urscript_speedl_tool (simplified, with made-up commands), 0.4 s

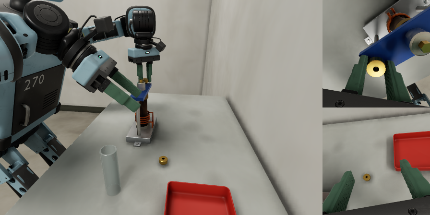R -58 151 379, 74 67 5, 7 1 -100, 70. L -63 204 705, 0 100 1, -82 1 -58, 27. Base. Camera 1251, 0 42 91, 100 -1 0

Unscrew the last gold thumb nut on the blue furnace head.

right: speedl(in_tool([0.000, 0.000, 0.000, 0.00, 0.00, 0.00]), a=5)
right: rq_move(92)
left: speedl(in_tool([-0.001, 0.001, 0.000, 0.00, 0.00, -2.09]), a=5)
left: rq_move(255)
set_base([0.000, 0.000, 0.000])
